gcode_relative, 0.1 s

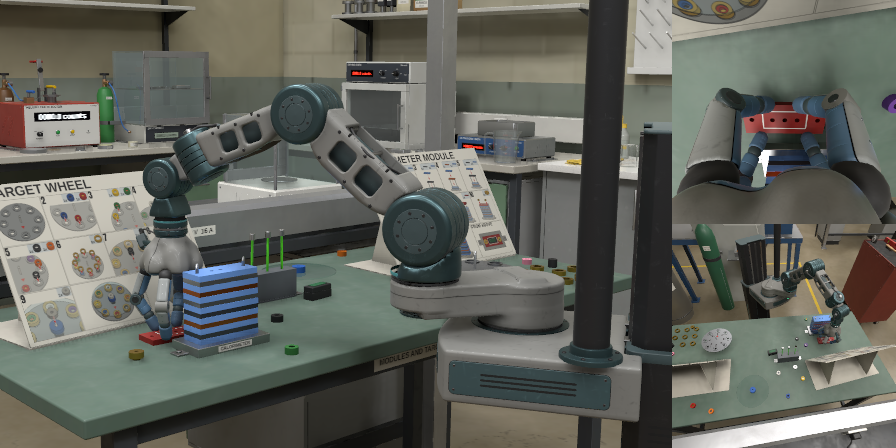R 664 45 884, 0 0 -100, -97 -24 0, 60, tips 0 -30 156, 29 0 156, 0 50 157, -48 0 157. Base. Camera -112 1550 1342, 30 -94 -16, -95 -30 1

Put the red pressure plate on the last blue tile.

G91 G1 X0.0 Y0.0 Z3.0 A0.0 B0.0 C0.3 S45.5
M100 (index) -1.0 0.0 -0.5
M100 (middle) 0.0 -1.5 0.0
M100 (ring) 1.0 0.0 -0.5
